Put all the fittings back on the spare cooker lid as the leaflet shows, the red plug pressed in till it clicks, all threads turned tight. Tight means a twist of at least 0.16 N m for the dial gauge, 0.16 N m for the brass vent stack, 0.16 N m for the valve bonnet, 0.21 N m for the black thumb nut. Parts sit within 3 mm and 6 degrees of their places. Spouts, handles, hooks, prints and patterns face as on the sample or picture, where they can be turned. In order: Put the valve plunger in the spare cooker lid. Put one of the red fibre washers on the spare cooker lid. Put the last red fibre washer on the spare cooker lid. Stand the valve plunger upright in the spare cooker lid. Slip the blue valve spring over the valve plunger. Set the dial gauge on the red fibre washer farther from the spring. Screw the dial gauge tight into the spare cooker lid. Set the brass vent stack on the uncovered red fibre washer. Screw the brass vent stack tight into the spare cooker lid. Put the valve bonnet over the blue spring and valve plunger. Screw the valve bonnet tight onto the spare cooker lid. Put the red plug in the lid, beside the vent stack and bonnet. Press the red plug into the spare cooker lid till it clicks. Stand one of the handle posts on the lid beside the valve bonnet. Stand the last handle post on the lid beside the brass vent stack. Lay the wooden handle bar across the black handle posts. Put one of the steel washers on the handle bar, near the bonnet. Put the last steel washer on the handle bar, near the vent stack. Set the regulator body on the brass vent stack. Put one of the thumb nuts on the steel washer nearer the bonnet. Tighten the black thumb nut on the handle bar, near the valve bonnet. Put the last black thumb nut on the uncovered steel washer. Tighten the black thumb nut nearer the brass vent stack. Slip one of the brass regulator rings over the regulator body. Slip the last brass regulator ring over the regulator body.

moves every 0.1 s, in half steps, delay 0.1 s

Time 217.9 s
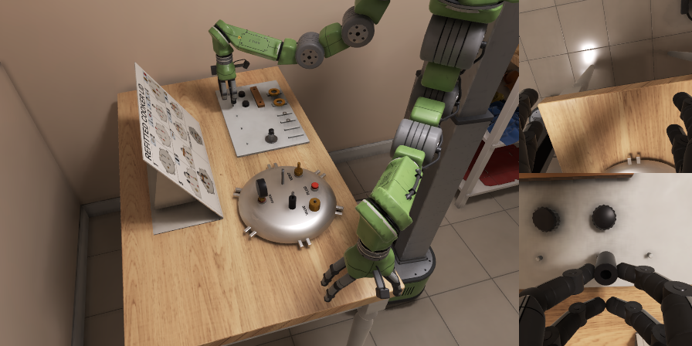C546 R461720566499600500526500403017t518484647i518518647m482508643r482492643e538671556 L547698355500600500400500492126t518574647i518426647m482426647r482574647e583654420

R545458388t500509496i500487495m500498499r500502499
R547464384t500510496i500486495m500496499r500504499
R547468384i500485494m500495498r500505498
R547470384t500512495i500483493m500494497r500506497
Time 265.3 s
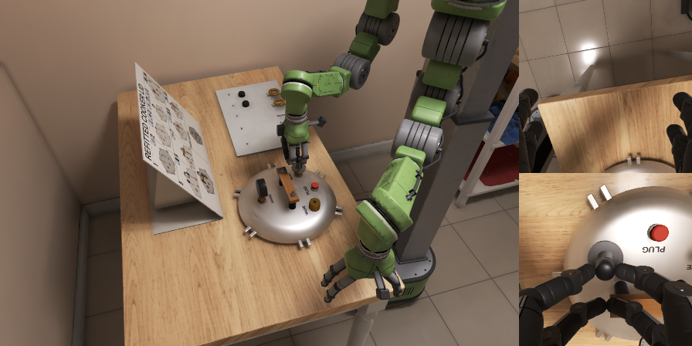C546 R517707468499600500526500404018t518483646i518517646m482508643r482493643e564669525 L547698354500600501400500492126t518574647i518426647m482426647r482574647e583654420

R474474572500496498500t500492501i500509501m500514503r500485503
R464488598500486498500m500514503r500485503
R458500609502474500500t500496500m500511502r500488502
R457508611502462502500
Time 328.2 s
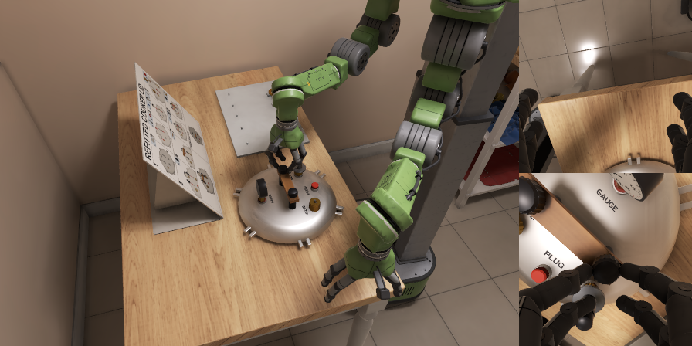C546 R511710463500600500413500549024t518481647i518521647m482516645r482484645e561656522 L547698354500600501400500492126t518574647i518426647m482426647r482574647e583655420

R504500499500526500500t500513496i500482494m500489496r500511496
R509500494500572500500t500513496i500482494
R512500490498604502500
R510500488500614502500
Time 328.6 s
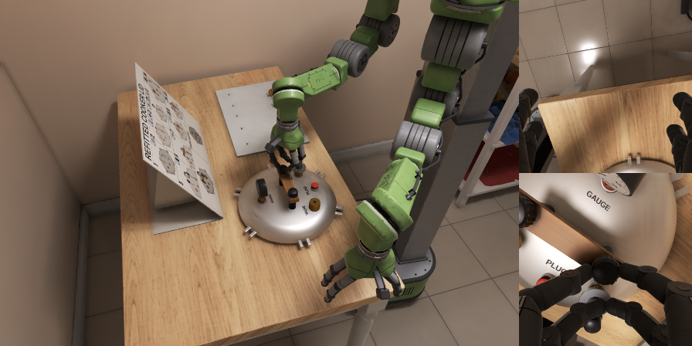C546 R512710462500600500435500576022t518482647i518520646m482507642r482494642e561658521 L547698354500600501400500492126t518574647i518426647m482426647r482574647e583655420

R506500487500616500500
R503500485500616500500
R500500486500616500500t500511495i500484494m500498499r500502499
R496500487498616500500t500511496i500485495m500498500
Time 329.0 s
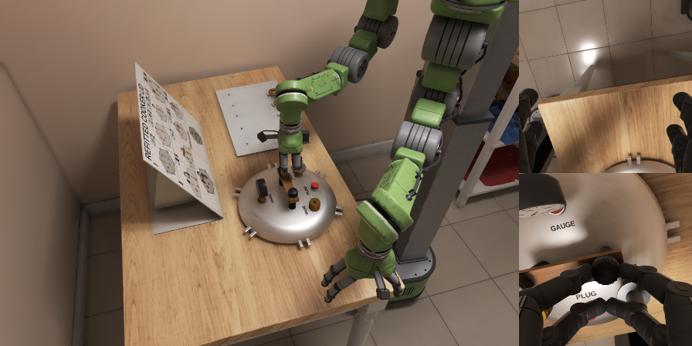C546 R513711458500600500517500599022t518482647i518520646m482507642r482494642e560662518 L547698354500600501400500492126t518574647i518426647m482426647r482574647e583655420

R494500489498616500500m500499500r500501500
R490500490500616500500t501512496i500484494m500497499r500503499
R487500494500616500500i500483494m500496498
R485500497500616500500i500484494
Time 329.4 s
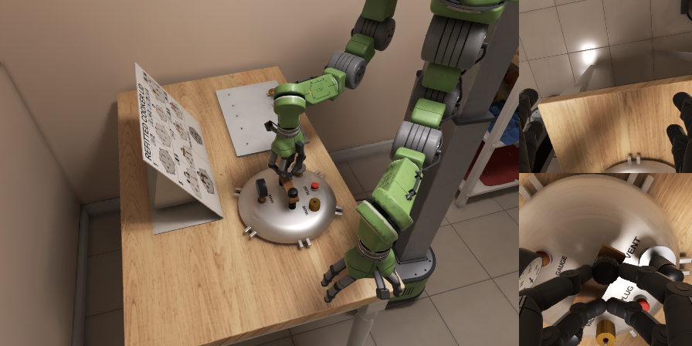C546 R511711455500600500586500550022t518482647i518519646m482507642r482493642e557664514 L547698354500600501400500492126t518574647i518426647m482426647r482574647e583655420

R486500500500616500500m500498499
R485500505498616500500t500511496i500485495r500502499
R485500509498616500500i500486495m500499500
R488500510500616500500
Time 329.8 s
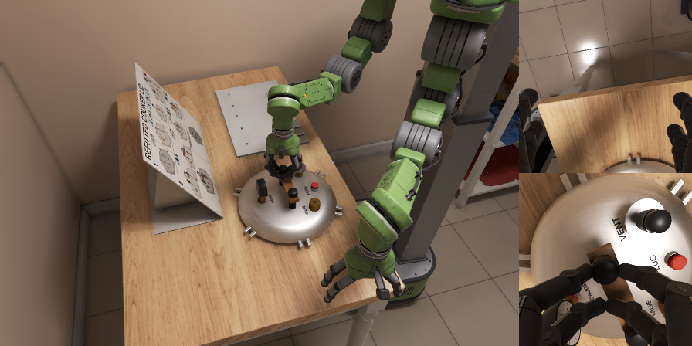C546 R507711455500600500594500466022t518482647i518519646m482507642r482493642e555667513 L547698354500600501400500492126t518574647i518426647m482426647r482574647e583655420

R490500514500616500500r500501499
R493500517500616500500
R495500517500616500500
R499500518500616500500
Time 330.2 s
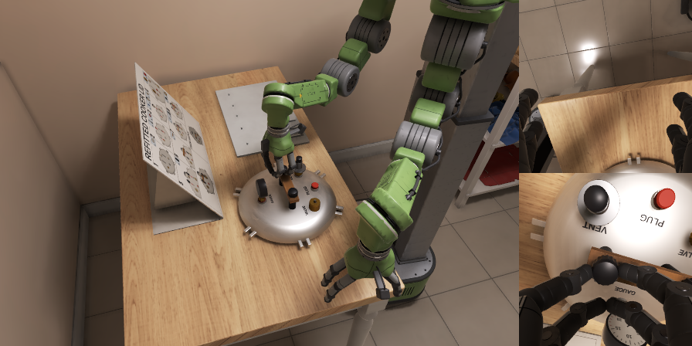C546 R505711458500600500534500406022t518482647i518519646m482507643r482493642e553669514 L547698354500600501400500493126t518574647i518426647m482426647r482574647e583655420

R503500520498614500500
R507500519498616500500t501512496i499485495m500497499r500503499
R509500519500616500500
R513500516500616500500e507508507
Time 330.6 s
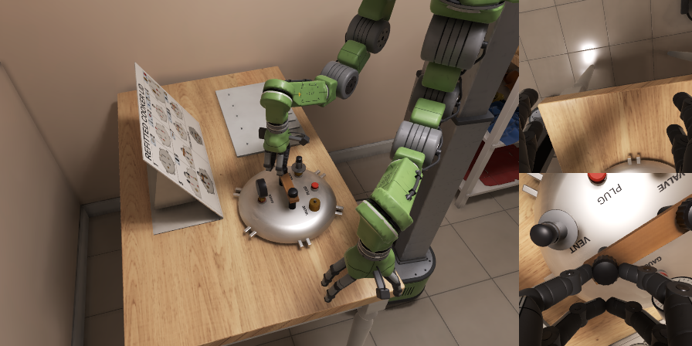C546 R505711461500600499450500413022t518482647i518519646m482507643r482493642e554673516 L547698354500600501400500493126t518574647i518426647m482426647r482574647e583655420

R516500511500616500500
R518500509500616500500t500511496i499486495m500499499r500502500
R515500505500590500500t500510496i499487496r500501500
R507500503500544500500i499487496m500501500r500501500
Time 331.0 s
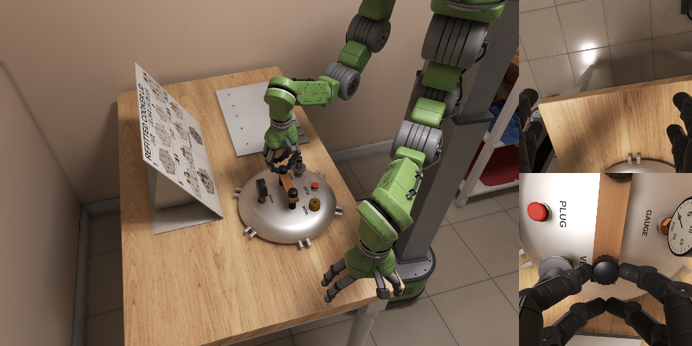C546 R508711464500600500402500481022t518482647i518520646m482507643r482493643e556676518 L547698354500600501400500493126t518574647i518426647m482426647r482574647e583655420

R502500502t500509497i499488496r500499500
Ri499487496m500499500r500501500
Rt500511496i499485495m500497499r500503499
R500500502500496500500t500506498i500492498m500498499r500502499
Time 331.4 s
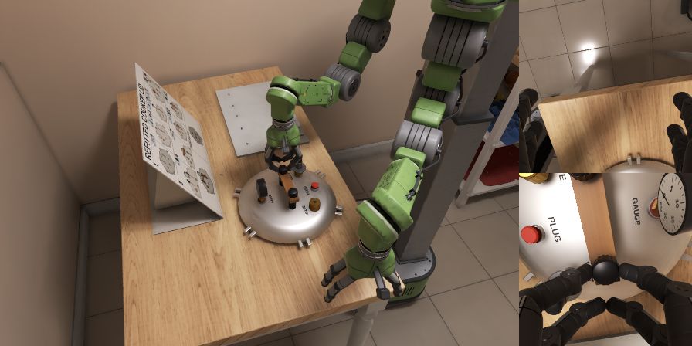C546 R508711464500600499400500491022t518482647i518520646m482507643r482493643e556676518 L547698354500600501400500492126t518574647i518426647m482426647r482574647e583655420

R500498502500494500500t501500500i500500501m500501500r500499500
R500498502502488500500t500499500i500501500m500502500
R498496502502478500500t500498500i500502500m500503500r500498500
R494490499500454500500i500502499m500503500r500497500
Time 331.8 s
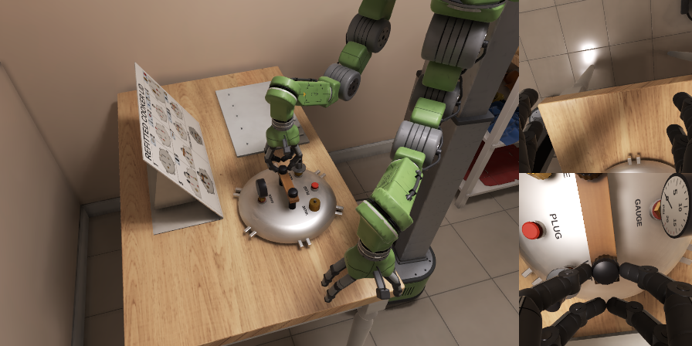C546 R508710464500600500402500481026t518480647i518522647m482509643r482492643e556675517 L547698354500600501400500492126t518574647i518426647m482426647r482574647e583655420

R489484498498420500500t500498499i500502499m500503500r500496500
R489480494498396500500t500496500i500504500m500510502r500489502
R490482492500388500500i500502500m500511503r500488503
R492488489500388502500t500498500m500510503r500489503
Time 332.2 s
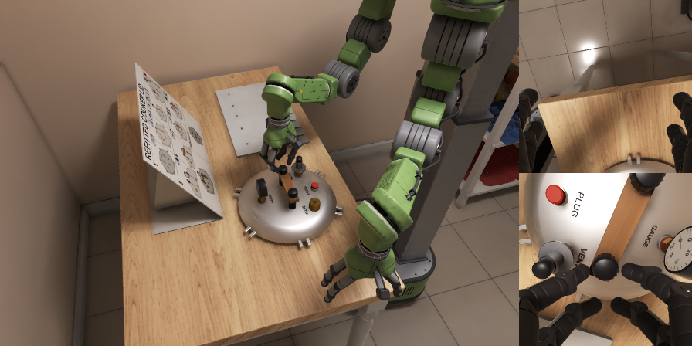C546 R505707462500600500437500422033t518476647i518525647m482517644r482483644e554671516 L547698354500600501400500492126t518574647i518426647m482426647r482574647e583655420

R494494487500388502500m500507502r500493502
R497498484500388500500r500496501
R502498486500388500500
R506498487500388500500
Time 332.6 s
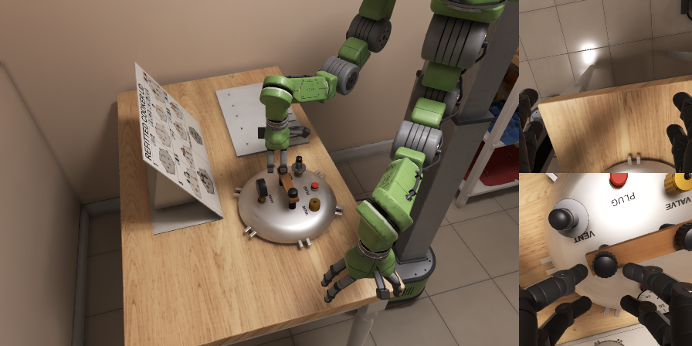C546 R504707458500600500517500401033t518476646i518525646m482523646r482477646e553667514 L547698354500600501400500492126t518574647i518426647m482426647r482574647e583655420

R510498486500388500500
R512498488498388500500
R515498491498390500500
R515498495500390500500
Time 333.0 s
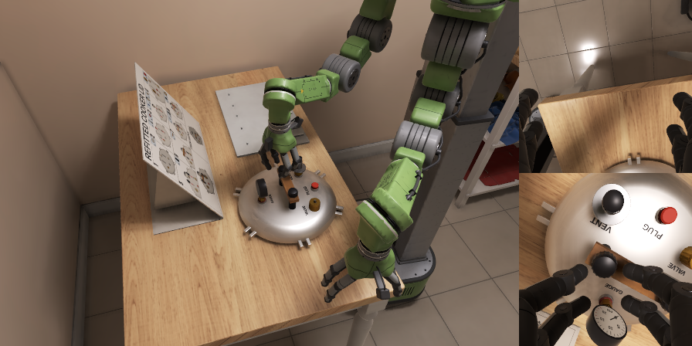C546 R507707455500600500585500447033t518476646i518525646m482524646r482476646e554664513 L547698354500600501400500492126t518574647i518426647m482426647r482574647e583655420

R518498497500388500500
R518498501500388500500
R519498505500388500500
R518498509500388500500
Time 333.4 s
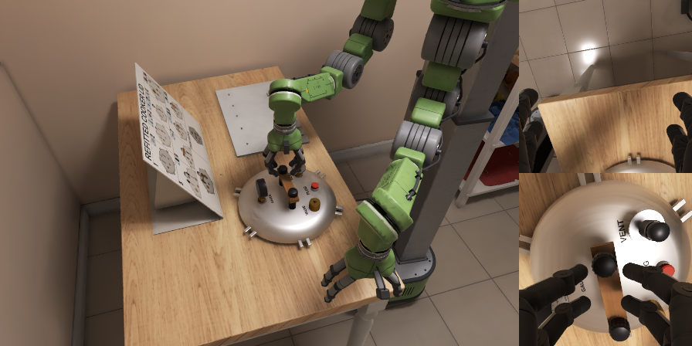C546 R510707455500600500596500529033t518476646i518525646m482524646r482476646e557661514 L547698354500600501400500492126t518574647i518426647m482426647r482574647e583655420

R516500511500388500500
R513500514500388500500
R511498516500388500500
R507498517500388500500
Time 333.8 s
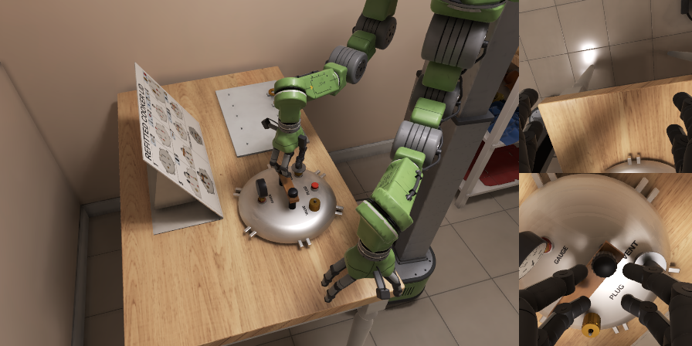C546 R513707457500600500542500591033t518476646i518525646m482524646r482476646e560659517 L547698354500600501400500492126t518574647i518426647m482426647r482574647e583655420

R505498517500388500500
R503508516500414500500
R502522510500460500500
R501524504500490500500
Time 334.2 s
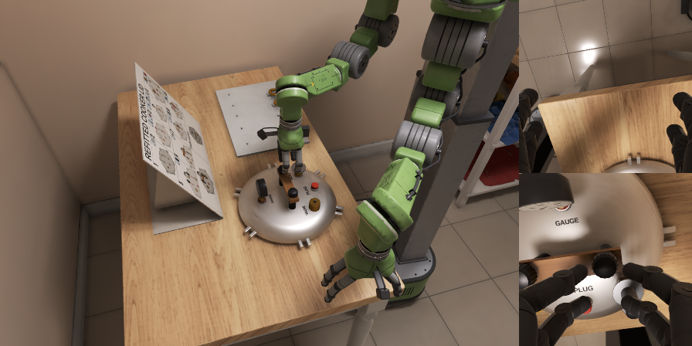C546 R513709460500600500483500598033t518476646i518525646m482524646r482476646e561658520 L547698354500600501400500492126t518574647i518426647m482426647r482574647e583655420

R500512502r500499500
hold
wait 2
Rt500505500i500495500m500495500r500505500
Rt500510500i500489500m500490500r500510500
